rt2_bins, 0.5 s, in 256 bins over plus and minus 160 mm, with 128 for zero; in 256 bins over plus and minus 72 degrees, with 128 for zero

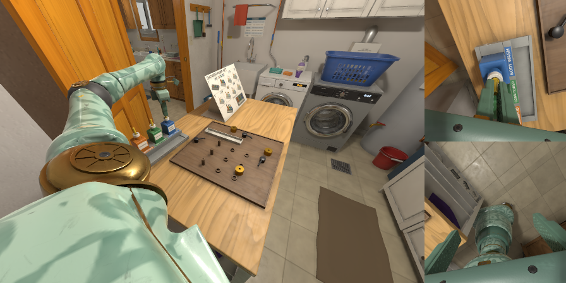R 432 -115 260, 0 0 -100, 0 -100 0, 110. L 303 728 154, -1 1 -100, -8 -100 -1, 7. Base. Head 55 39. Camera 129 70 489, 45 63 -63, 82 -57 0

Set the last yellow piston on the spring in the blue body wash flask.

0 128 128 128 128 128 128 0 127 128 127 128 128 128 210 128 128 128 128 128
